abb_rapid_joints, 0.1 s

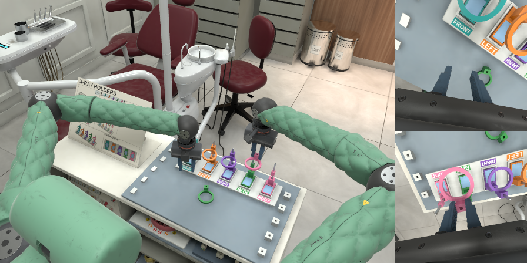R joints 117 30 -118 95 -68 75 55, 822 -100 193, 0 0 -100, -1 100 0, 18. L joints 99 44 -100 115 94 -84 92, 696 135 114, 0 0 -100, 36 -93 0, 38. Torso joints 571. Base. Camera -75 -323 1055, 68 36 -64, 48 -88 1
T_ROB_R: MoveAbsJ [116.9,30.2,-118.3,95.0,-68.0,74.7,55.4], vmax, fine, tool0;
T_ROB_R: g_MoveTo 17.5;
T_ROB_L: MoveAbsJ [98.7,43.6,-99.6,114.8,93.6,-84.3,91.7], vmax, fine, tool0;
T_ROB_L: g_MoveTo 37.5;
Set_torso [571.2];
Set_base [0.0,0.0,0.0];

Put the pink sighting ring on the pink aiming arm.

T_ROB_R: MoveAbsJ [117.0,33.2,-118.9,92.9,-68.3,76.1,50.6], vmax, fine, tool0;
T_ROB_R: g_MoveTo 10.6;
T_ROB_L: MoveAbsJ [97.1,37.5,-99.8,111.7,92.7,-83.0,98.3], vmax, fine, tool0;
